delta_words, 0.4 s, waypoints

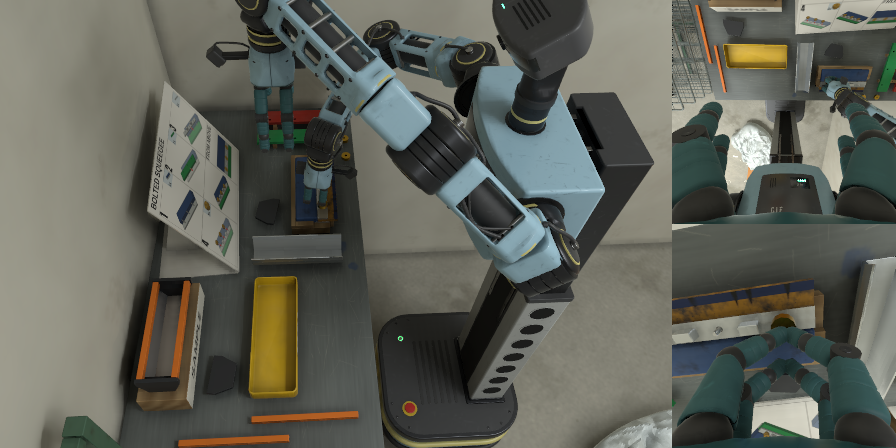R -44 1046 877, -11 99 1, -8 0 -100, 0, tips 19 -2 130, 19 8 130, -19 6 131, -19 -4 131. L -89 580 662, 0 100 0, -5 0 100, 112, tips 19 66 131, 19 -66 131, -19 -66 131, -19 66 131. Base. Camera 1125, 1 80 61, 100 -1 0

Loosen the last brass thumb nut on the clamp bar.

R right 9 down 7 near 17 ccw 63t500514493i500477487m500476486r500524485 L left 1 down 1 tipaway 0 B500500500
